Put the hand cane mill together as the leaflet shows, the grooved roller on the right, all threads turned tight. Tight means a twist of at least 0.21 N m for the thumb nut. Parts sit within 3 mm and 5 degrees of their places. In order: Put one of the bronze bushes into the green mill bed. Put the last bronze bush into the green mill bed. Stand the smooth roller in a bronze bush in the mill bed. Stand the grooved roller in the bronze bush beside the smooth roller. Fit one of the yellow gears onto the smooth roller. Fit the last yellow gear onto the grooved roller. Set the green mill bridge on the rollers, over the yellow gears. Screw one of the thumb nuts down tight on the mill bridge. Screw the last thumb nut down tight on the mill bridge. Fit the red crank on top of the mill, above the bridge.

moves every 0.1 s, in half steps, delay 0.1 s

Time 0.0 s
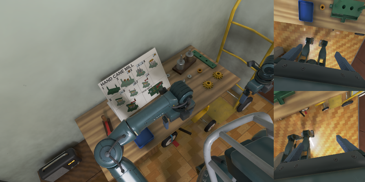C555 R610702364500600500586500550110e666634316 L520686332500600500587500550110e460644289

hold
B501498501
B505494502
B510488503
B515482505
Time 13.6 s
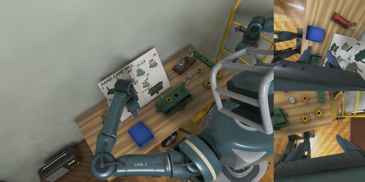C555 R617702424500600500581500559110e677634381 L465704353500600501440500580052e450664283

L448500455
L465500470
L481500484
L493500493
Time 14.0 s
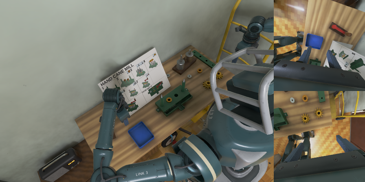C555 R617702424500600500581500559110e677634381 L455704345500600501440500580052e451667272

hold
hold
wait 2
R502500500500500502500
R502502502498502504500e512518503
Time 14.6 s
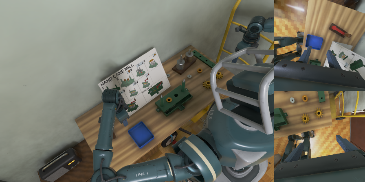C555 R617702424500600500581500559110e677634381 L455704344500600500440500580052e451667271

R504504504497502508500e520532506
R503508506497500510500e525544508
R501510506495500512500e529556513
R497514506493500513500e528570519
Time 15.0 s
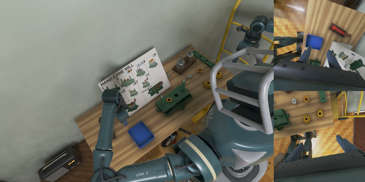C555 R617703425493600498581507558110e681640382 L455704344500600500440500580052e451667271

R491518507492498515500e524580526
R483520508492494515500e517586534
R473520509493488513500e506590545
R463520508493484511500e493592554
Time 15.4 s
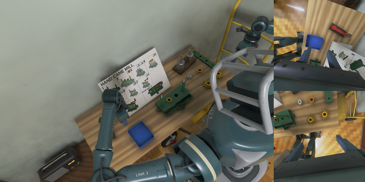C555 R615706427483598492578519560110e686656388 L455704344500600500440500580052e451667271

R451518507493480511500e478586562
R441514506495478508500e463578569
R435506506498474504500e448568575
R429500505500472500500e437552574 Le502498500
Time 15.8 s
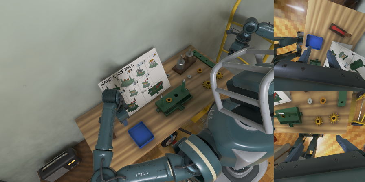C555 R604710428478596484566527570110e681674400 L455704344500600500440500580052e451667271

R427492505504470496500e429536571
R423482503509468493500e414518574
R428476501513470491500e413502564
R438474500515472489500e419490552
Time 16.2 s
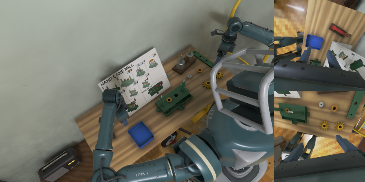C555 R589707429485598484550522584110e666682416 L455704344500600500440500580052e451667271

R444472499515476489500e425480543
R452472497515480489500e432476534
R460474496515484489500e443476527
R470478497513486491500e456476516
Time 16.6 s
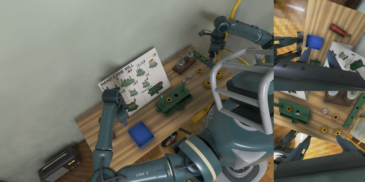C555 R577701429495600494536508593110e650679425 L455704344500600500440500580052e451667271

R478484498511490493500e467478511
R486488499506494497500
R494494499502498498500
R498498500
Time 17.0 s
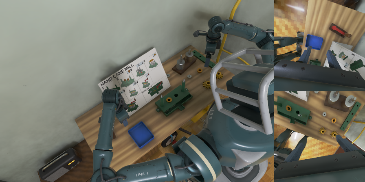C555 R573698428500600500530500595110e642675428 L455704344500600500440500580052e451667271

hold
hold
R503500512500500500460e504494498
R505502529500500500460e515486495
R507506549500500500460e517478494
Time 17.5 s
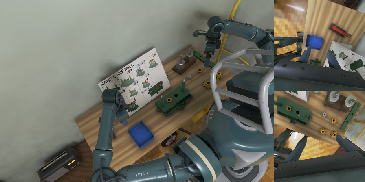C555 R573698429500600500530500595106e642674428 L455704344500600500440500580052e451667271

R510514561500500500463e519476492
R511532569e515486493
R512554567 L500500500
R511580553
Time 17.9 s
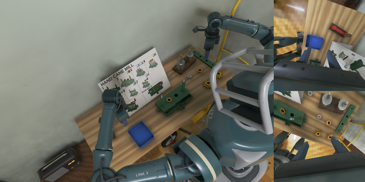C555 R575701441500600500531500595070e645670427 L455704344500600500440500580052e451667271

R508598541
R507606535
R505608533
R505608531
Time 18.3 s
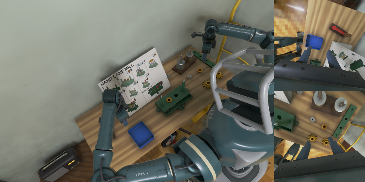C555 R577721451500600499531500595060e647677426 L455704344500600500440500580052e451667271

R505606529502498500500
R505596527
R506582525
R504558518
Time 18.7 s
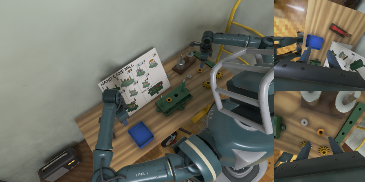C555 R578743457500600500530500595060e646685426 L455704344500600500440500580052e451667271

R503536510
R500516504
hold
hold
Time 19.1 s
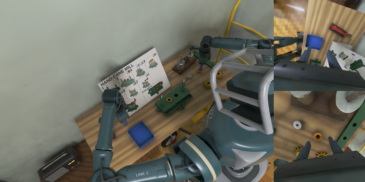C555 R578752460500600500530500595060e645688426 L455704344500600500440500580052e451667271

hold
R500500500
R500502500
R498510500
R496522498
R494534495
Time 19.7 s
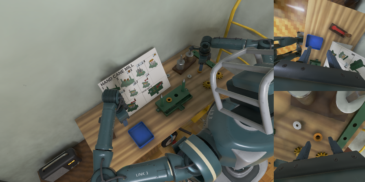C555 R578753460500600500530500595060e645688426 L455704344500600500440500580052e451667271

R497542494
R498534498
R500522498
R498508500
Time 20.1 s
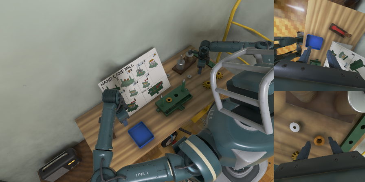C555 R577760459500600500530500595060e643691426 L455704344500600500440500580052e451667271

hold
R500500500
hold
R500500500500500500460
R500500500500500500460
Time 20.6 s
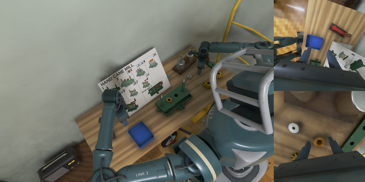C555 R577762459500600500530500595060e643692426 L455704344500600500440500580052e451667271

R500500500500500500460
R500500500500500500460
R500500500500500500462
hold
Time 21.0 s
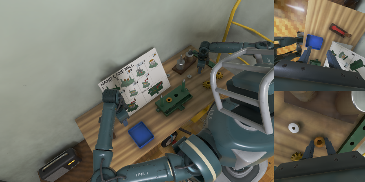C555 R577762459500600500530500595035e643692426 L455704344500600500440500580052e451667271

hold
R500494500
R498486500
R488476501
R474468499500498500500
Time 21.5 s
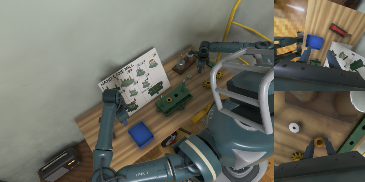C555 R577760459500600500530500595034e643691426 L455704344500600500440500580052e451667271

R452462495500494500500e465486513
R433460491500492500500e450484515
R415462484500490500500
R408466477500488500500
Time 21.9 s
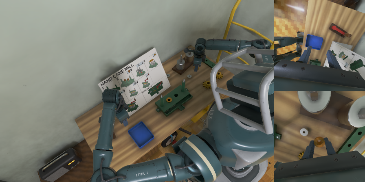C555 R568753458500600500526500596034e636689429 L455704344500600500440500580052e451667271

R405472467500486500500
R410478455500486500500
R417486442500486500500
R426492431500486500500e444496499
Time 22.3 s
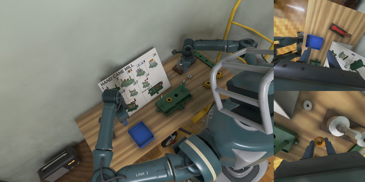C555 R548747451500600500517500599034e620688431 L455704344500600500440500580052e451667271

R438500418500484502500e454498498
R449504409500484502500
R463510402500486500500
R473512401500486500500
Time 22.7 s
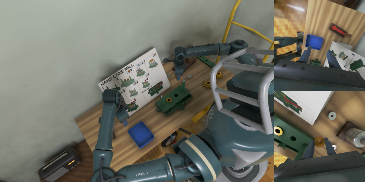C555 R535746434500600500506500600034e610688430 L455704344500600500440500580052e451667271

R485514408498488500500
R491516423498490500500
R495512443
R499506464500496500500
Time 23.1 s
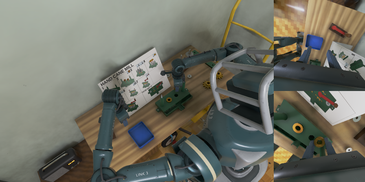C555 R531749416500600500498500600034e605692429 L455704344500600500440500580052e451667271

R500504482
R501502494
R500500500
hold
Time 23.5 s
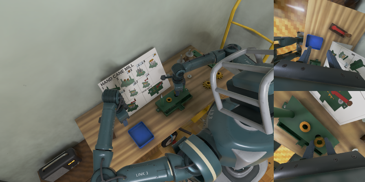C555 R531750410500600500495500600034e604693428 L455704344500600500440500580052e451667271

hold
R498502500
R496506498
R497510494
R497516494
R498522496
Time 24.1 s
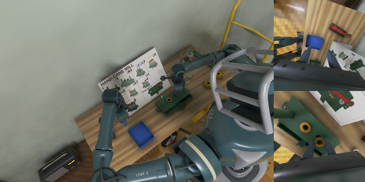C555 R530752409500600500495500600034e603693428 L455704344500600500440500580052e451667271

R500524500e500502500
R500524500e498506498
R500524500e500508498
R500520500
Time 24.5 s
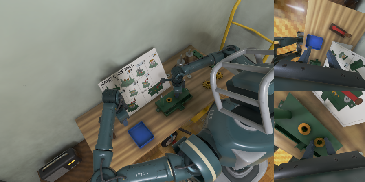C555 R530757409500600500496500600034e603695427 L455704344500600500440500580052e451667271

R500516500
hold
hold
R500510500
R500504500
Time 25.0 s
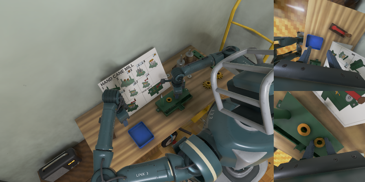C555 R530758409500600500496500600034e602695427 L455704344500600500440500580052e451667271

R500502500
hold
hold
R500502500500500500514
hold
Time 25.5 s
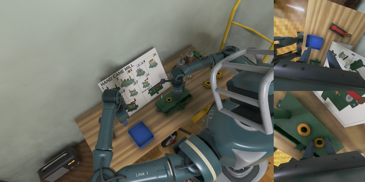C555 R530758409500600500496500600034e602695427 L455704344500600500440500580052e451667271

hold
hold
R500498498
R500490498
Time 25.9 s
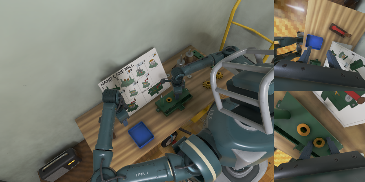C555 R530758409500600500496500600048e602695427 L455704344500600500440500580052e451667271

R502474504500498500500
R503456510500496500500
R506436519500494500500
R509420527500490500500
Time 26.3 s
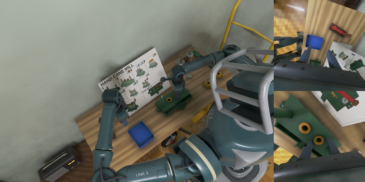C555 R530753409500600500494500600048e603693428 L455704344500600500440500580052e451667271

R515412534500486500500
R516410538498484500500
R520420546498482500500
R524438559500476500500
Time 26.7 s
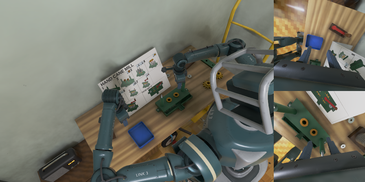C555 R533735416500600500485500599048e607684430 L455704344500600500440500580052e451667271

R531460571500470498500
R536478584500466498500e538482504
R539492592500462500500e534484503
R539498596500460500500
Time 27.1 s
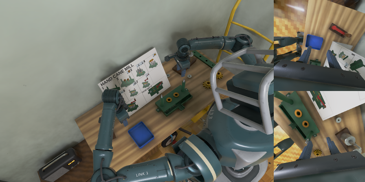C555 R539725431500600500465501593048e614679431 L455704344500600500440500580052e451667271

R541500596500460500500
R541500596502460500500
R541502596502458500500
R541506596502458500500
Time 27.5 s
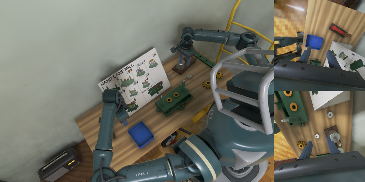C555 R547724451500600499439500579048e619678431 L455704344500600500440500580052e451667271

R541510596500460500500
R541516594500460500500
R538520588502462500500
R533522578502466498500
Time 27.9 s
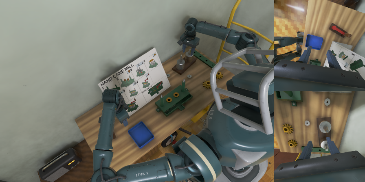C555 R556726472500600499419500558048e619679431 L455704344500600500440500580052e451667271

R524518561502472498500
R514514540502482500500
R508508523502490500500
hold
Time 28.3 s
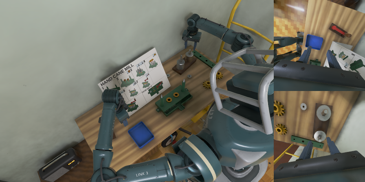C555 R562730485500600500409500541048e613680431 L455704344500600500440500580052e451667271

hold
R498500500500500500500
hold
hold
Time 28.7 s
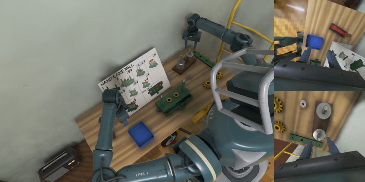C555 R562731487500600500408500539048e613680431 L455704344500600500440500580052e451667271

R500512500500504500500
R500526500500506500500
R500546500500506500500e502514498
R498556500500504500500
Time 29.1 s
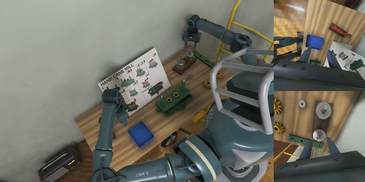C555 R562733487500600500409500541048e612681431 L455704344500600500440500580052e451667271

R500550498
R500536500
R500518500
R500506500
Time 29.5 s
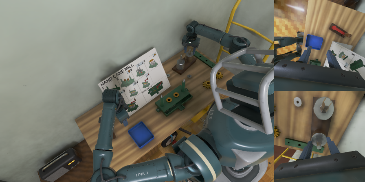C555 R562743486500600500410500543048e612685431 L455704344500600500440500580052e451667271

hold
hold
R500500500500500500460
R500500500500500500460
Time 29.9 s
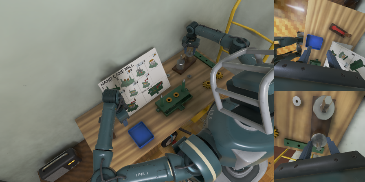C555 R562744486500600500410500543047e612685431 L455704344500600500440500580052e451667271

R500500500500500500460
R500500500500500500466
hold
hold
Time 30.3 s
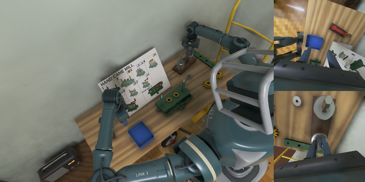C555 R562744486500600500410500543019e612685431 L455704344500600500440500580052e451667271

R500496500
R500490500
R500476500
R498456498
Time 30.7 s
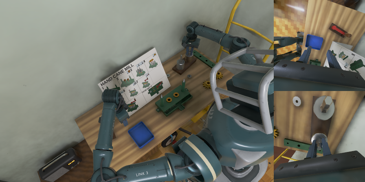C555 R562744486500600500410500543018e612685431 L455704344500600500440500580052e451667271

R493430493
R489406485
R486398477
R481394466
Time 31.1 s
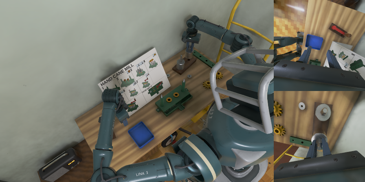C555 R561730484500600500410500543018e613681431 L455704345500600500440500580052e451667271

R474404453e510454499
R468418441
R463442426
R456466413
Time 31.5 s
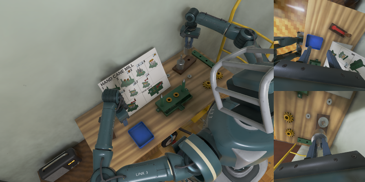C555 R555713474500600500410500543018e615672431 L455704344500600500440500580052e451666271

R451486405
R449502401500498502500
R447514400e490506499
R447522402
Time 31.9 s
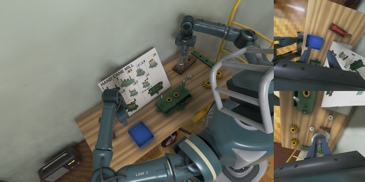C555 R545713454500600500409500542018e616673431 L455704344500600500440500580052e451667271

R449526401
R449526401
R449528401
R449528403500498500500
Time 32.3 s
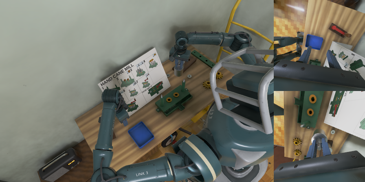C555 R535720433500600500409500542018e610676431 L455704344500600500440500580052e451667271

R451528403e449510491
R451528403e443510486
R455526409e443510484
R458522420e447514483
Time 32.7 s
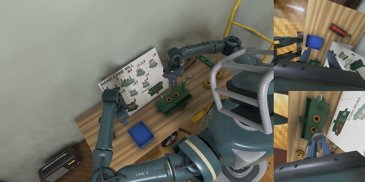C555 R524728412500600500409500541018e599679429 L455704344500600500440500580052e451667271

R468514437e455512484
R478506456e467504487
R490502477e486498495
R497496492e492498497
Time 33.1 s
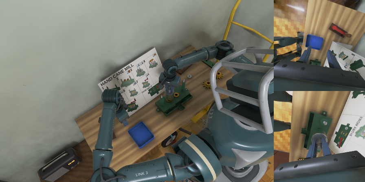C555 R518732400500600500409500541018e590682425 L455704344500600500440500580052e451667271

Re500500500
hold
hold
R500494500
R500498500
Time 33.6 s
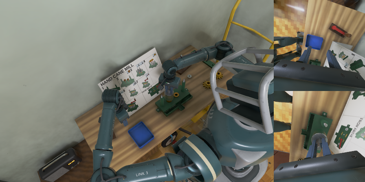C555 R518732400500600500409500541018e589683425 L455704344500600500440500580052e451667271

R500502500500498500500
R502506500
R502510500
R502514498
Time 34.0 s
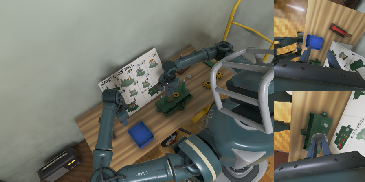C555 R518734400500600500409500541018e589684425 L455704344500600500440500580052e451667271

R500514498
R500514498
R500510498
R500504500
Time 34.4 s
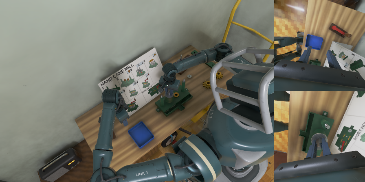C555 R518739400500600500409500541018e589686425 L455704344500600500440500580052e451667271

hold
hold
hold
R500502500500500500524
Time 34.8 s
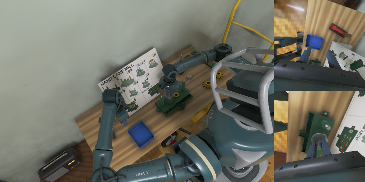C555 R518740400500600500409500541018e589687424 L455704344500600500440500580052e451667271

hold
R502504498
hold
hold
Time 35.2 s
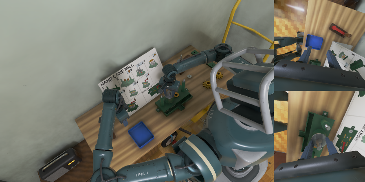C555 R518740400500600500409500541042e589687424 L455704344500600500440500580052e451667271

hold
R500496500
R500488500
R500476502e498480502
R502462502
